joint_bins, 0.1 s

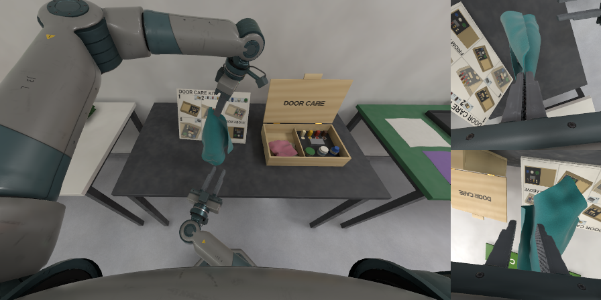R joints -4 -7 -57 94 -96 -77 82, 488 30 157, 94 -35 0, 35 94 0, 33. L joints 103 8 -99 90 93 -100 149, 614 29 381, 12 32 -94, -94 35 0, 3. Torso joints 851. Base. Head 0 52. Camera 130 1 769, 61 0 -79, 0 -100 0

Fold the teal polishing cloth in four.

128 128 128 128 128 128 128 67 128 128 128 128 128 128 128 7 128 128 128 128 128 128
